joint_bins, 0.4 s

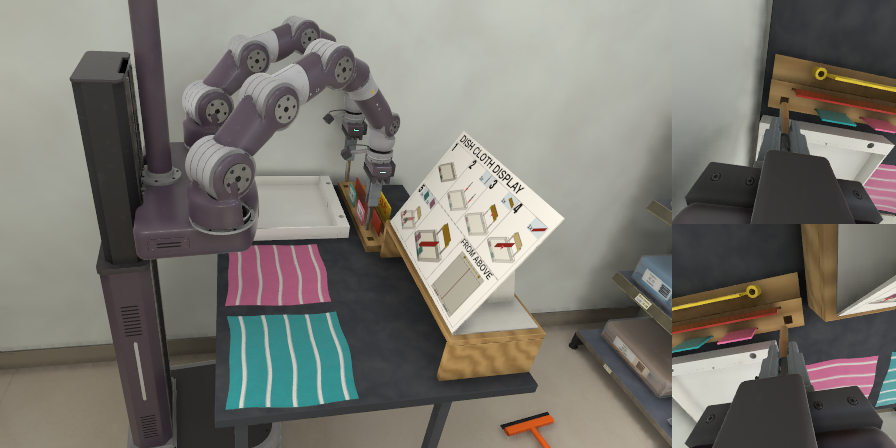R joints -28 45 12 77 0 46 33, 486 41 145, -1 0 -100, -9 -100 0, 15. L joints 20 44 17 73 0 46 -25, 520 356 138, 0 0 -100, -9 -100 0, 15. Torso joints 743. Base. Camera 3 -1037 767, 29 81 -52, 96 -28 9

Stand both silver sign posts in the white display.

91 130 127 123 128 132 164 1 135 86 148 177 128 101 121 0 128 128 128 128
